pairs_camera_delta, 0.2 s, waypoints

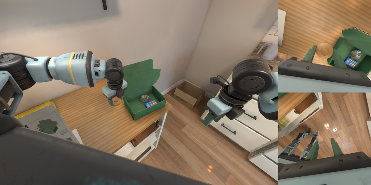R 279 108 417, 0 72 70, 94 -23 24, 40. L -125 42 585, -13 63 77, 69 -50 53, 54. Base. Head 15 44. Camera 592, 0 -72 -70

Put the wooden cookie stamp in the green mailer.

R: position x=-1 y=+0 z=+0 rotation rx=-0.1 ry=+0.0 rz=+0.0 | L: position x=+90 y=+1 z=+42 rotation rx=+0.4 ry=+8.3 rz=+8.4 grip=-7 | base forward=+0 left=+0 turn_left=+0.0
